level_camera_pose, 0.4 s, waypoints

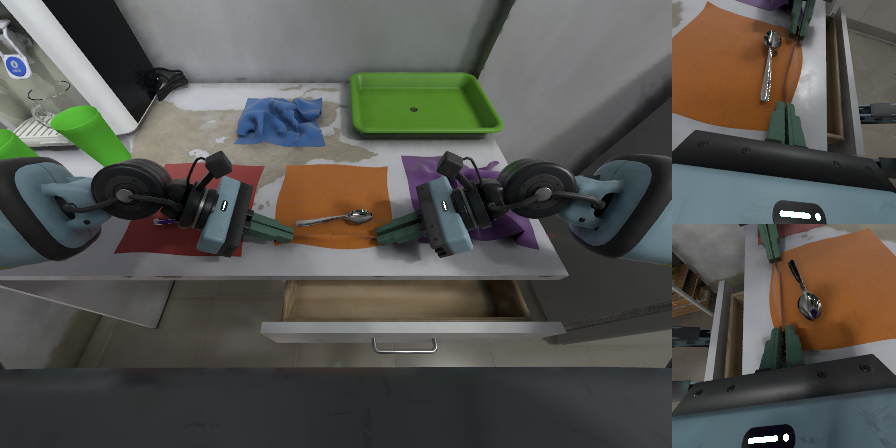R 84 357 206, -81 58 -1, -1 1 100, 7. L -88 357 208, 81 59 1, 1 0 -100, 2. Base. Head 0 57. Camera 496, 0 84 54, 100 0 0
R521589302419558499499501600007 L478589302581559501501500400002 B500500500 E500500

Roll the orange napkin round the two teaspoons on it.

R521588303419559497499505600005 L478588303581559498501496400004 E499499
